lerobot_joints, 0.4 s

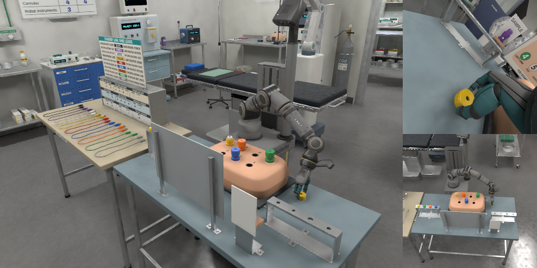R joints -60 50 19 77 -62 59 108, 310 484 17, 0 0 -100, 100 1 0, 23, tips 13 14 105, 13 62 105, 6 36 62. Torso joints 472. Base. Camera 1272 984 757, -60 -69 -40, -74 67 -4
{"j1.pos": -60.4, "j2.pos": 50.4, "j3.pos": 18.7, "j4.pos": 77.0, "j5.pos": -61.8, "j6.pos": 58.5, "j7.pos": 107.5, "grip.pos": 28, "thumb_x.pos": 12.7, "thumb_y.pos": 13.9, "thumb_z.pos": 104.7, "index_x.pos": 12.7, "index_y.pos": 61.8, "index_z.pos": 105.4, "middle_x.pos": 5.7, "middle_y.pos": 36.4, "middle_z.pos": 61.8, "t1.pos": 472.1, "forward.pos": 0.0, "left.pos": 0.0, "turn_left.pos": 0.0}

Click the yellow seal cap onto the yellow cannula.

{"j1.pos": -60.0, "j2.pos": 47.7, "j3.pos": 19.7, "j4.pos": 75.6, "j5.pos": -59.3, "j6.pos": 62.2, "j7.pos": 105.1, "grip.pos": 7, "thumb_x.pos": 13.9, "thumb_y.pos": 31.9, "thumb_z.pos": 100.5, "index_x.pos": 14.4, "index_y.pos": 44.6, "index_z.pos": 101.0, "middle_x.pos": 5.7, "middle_y.pos": 36.5, "middle_z.pos": 56.6, "t1.pos": 472.1, "forward.pos": 0.0, "left.pos": -0.2, "turn_left.pos": 0.0}
